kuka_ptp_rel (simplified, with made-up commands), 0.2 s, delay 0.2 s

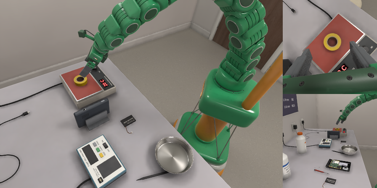R joints -50 11 16 21 -54 12 -139, 718 407 161, 52 21 -83, 37 -93 0, 90. Camera 279 916 707, 20 -64 -74, -92 -39 8

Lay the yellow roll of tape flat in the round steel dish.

PTP_REL {A1 0.11, A2 0.33, A3 0.04, A4 -0.10, A5 0.04, A6 -0.23, A7 -0.11}
